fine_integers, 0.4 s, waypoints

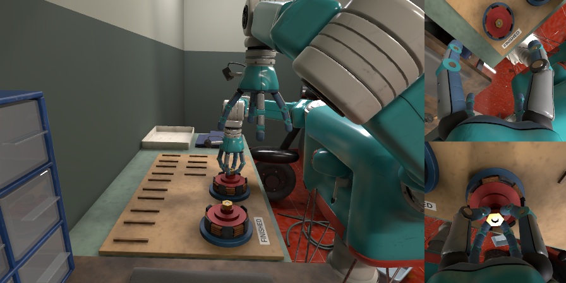R 382 -182 858, 0 1 -100, -42 -91 -1, 27, tips 0 -20 123, 21 0 123, 0 20 124, -20 0 123. L 352 103 1092, 0 0 -100, 0 -100 0, 126, tips 0 73 123, 73 0 123, 0 -73 123, -73 0 123. Base. Camera 435 631 1223, 2 -95 -31, -100 -3 2
38159,-18199,85846,-30625,6760,0,2656,0,-1997,12340,2079,0,12294,0,1998,12363,-1978,0,12316,35244,10318,109178,31411,11,-35,12610,0,7273,12312,7279,0,12309,0,-7278,12309,-7280,0,12308,0,0,0

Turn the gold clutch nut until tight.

38156,-18247,85829,-29792,9807,14,1954,0,-1290,12015,1013,0,11870,0,882,11809,-899,0,11855,35244,10306,109178,31412,12,-21,12610,0,7273,12311,7279,0,12309,0,-7279,12309,-7280,0,12308,12,0,0
